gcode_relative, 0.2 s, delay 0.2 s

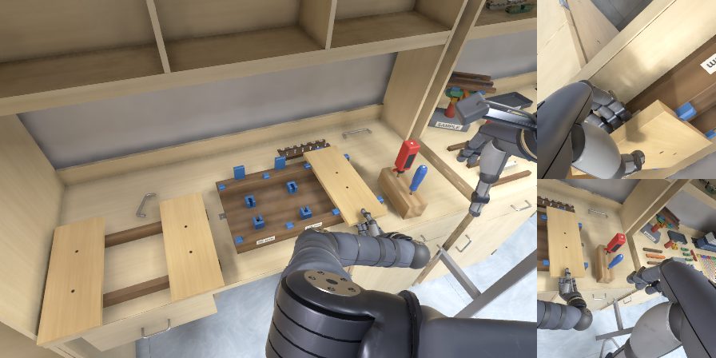R 361 41 1274, 0 0 -100, 100 0 0, 96, tips 15 -12 123, 21 106 124, 4 106 125, -13 107 122, -28 104 102. L 604 135 827, 82 57 7, -4 -7 100, 34, tips 15 -24 125, 19 -77 126, 4 -70 125, -12 -70 122, -27 -72 109. Base. Camera -54 248 1624, 66 21 -72, 30 -95 1

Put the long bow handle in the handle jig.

T2 G91 G1 X-13.1 Y-5.5 Z22.8 A-3.3 B0.2 C2.3 S30.6
